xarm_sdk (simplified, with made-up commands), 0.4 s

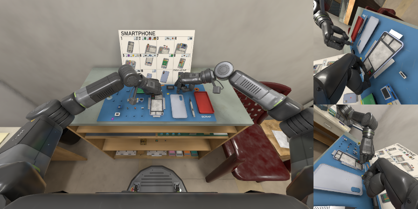R 505 -119 66, 9 33 -94, 24 91 34, 0, tips 21 45 80, 17 48 125, 6 44 75, -10 40 66, -23 39 60. L 524 17 24, 42 5 -90, -1 100 5, 2, tips 17 -33 106, 19 -56 108, 7 -44 68, -10 -41 61, -22 -40 55. Base. Head 0 50. Camera 90 -1 494, 61 0 -79, 0 -100 0
right.set_servo_cartesian([505.1, -119.3, 66.2, 160.1, 0.1, 165.1])
right.set_gripper_position(0)
right.move_thumb(20.6, 44.7, 80.2)
right.move_index(17.1, 48.1, 124.6)
right.move_middle(5.8, 43.8, 74.5)
right.move_ring(-10.2, 40.3, 65.8)
right.move_little(-22.5, 38.8, 60.0)
left.set_servo_cartesian([523.7, 17.4, 23.6, 176.9, 25.0, 179.0])
left.set_gripper_position(21)
left.move_thumb(16.7, -32.6, 105.8)
left.move_index(18.6, -56.2, 107.6)
left.move_middle(6.6, -43.7, 68.5)
left.move_ring(-9.7, -41.2, 60.6)
left.move_little(-21.7, -40.4, 54.8)
base.move(0.0, 0.0, 0.0)
head.move(-0.1, 50.1)

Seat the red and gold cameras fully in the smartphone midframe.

right.set_servo_cartesian([505.1, -119.1, 66.1, 160.1, 0.1, 165.1])
right.move_thumb(20.5, 44.7, 80.1)
right.move_index(17.6, 48.3, 125.1)
right.move_middle(5.8, 43.1, 75.0)
right.move_ring(-10.2, 40.4, 65.7)
right.move_little(-22.4, 38.3, 60.1)
left.set_servo_cartesian([524.0, 17.0, 31.3, 176.9, 25.1, 179.0])
left.set_gripper_position(12)
left.move_thumb(17.2, -34.1, 105.8)
left.move_index(18.0, -58.8, 107.6)
left.move_middle(6.6, -43.3, 73.9)
left.move_ring(-9.7, -41.1, 64.5)
left.move_little(-21.2, -39.4, 59.4)
head.move(-0.2, 50.0)
